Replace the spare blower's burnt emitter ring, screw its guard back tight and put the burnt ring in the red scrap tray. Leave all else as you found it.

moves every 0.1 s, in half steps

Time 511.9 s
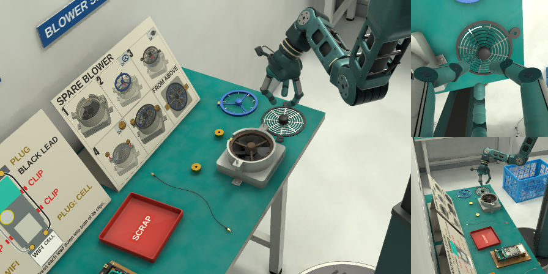C543 R535738538500600501597500525034t500474653i522513653m478513652e571679479

R476468462498510500500
R472482456498510500500
R470492452500508500500
R468494450500508500500
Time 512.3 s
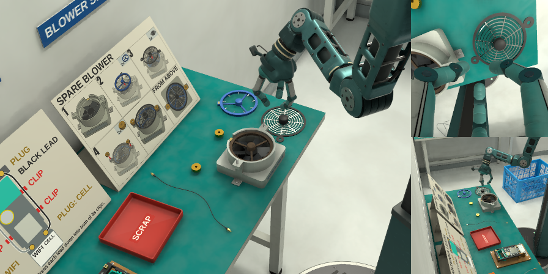C543 R529733529500600500598500518034t500474653i522513653m478513652e571680471

R466494450500508500500
R466496448500508500500
R468496448500506500500
R470496448500506502500
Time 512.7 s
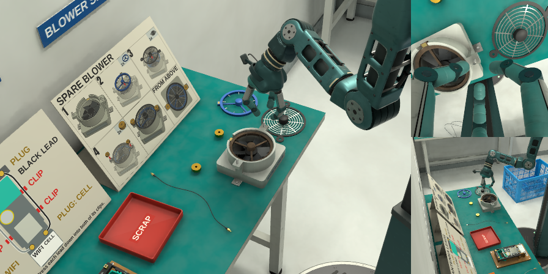C543 R522732518501600501599499513034t500474653i522513653m478513652e573681464

R468496450500506502500
R468496450498508500500
R468502452498508500500
R472520456500506502500
